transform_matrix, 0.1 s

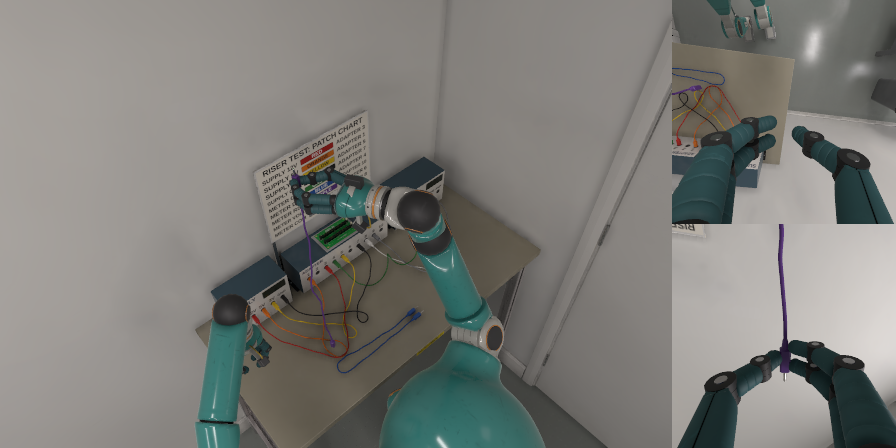R 395 -26 1645, 98 18 -9, -18 98 0, 5, tips 0 -10 144, 12 13 145, -12 12 146. L 439 187 1221, 6 -1 -100, 17 99 0, 16, tips 0 17 145, 12 -16 146, -12 -17 147. Base. Camera -131 469 2305, 46 -50 -74, -79 -61 -8
right matrix: -0.086 -0.181 0.980 0.395 -0.014 0.983 0.180 -0.026 -0.996 0.001 -0.087 1.645; gripper: 0.005; thumb: 0.000 -0.010 0.144; index: 0.012 0.013 0.145; middle: -0.012 0.012 0.146
left matrix: -0.984 0.167 0.058 0.439 0.167 0.986 -0.009 0.187 -0.058 0.000 -0.998 1.221; gripper: 0.016; thumb: 0.000 0.017 0.145; index: 0.012 -0.016 0.146; middle: -0.012 -0.017 0.147
base: 0.000 0.000 0.000

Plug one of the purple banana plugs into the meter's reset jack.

right matrix: -0.087 -0.181 0.980 0.396 -0.013 0.983 0.181 -0.028 -0.996 0.003 -0.088 1.645; gripper: 0.000; thumb: 0.000 0.012 0.132; index: 0.012 -0.009 0.134; middle: -0.012 -0.009 0.135
left matrix: -0.984 0.168 0.057 0.440 0.167 0.986 -0.008 0.186 -0.057 0.002 -0.998 1.221; thumb: 0.000 0.017 0.146; middle: -0.012 -0.016 0.146
base: 0.012 -0.013 -0.002
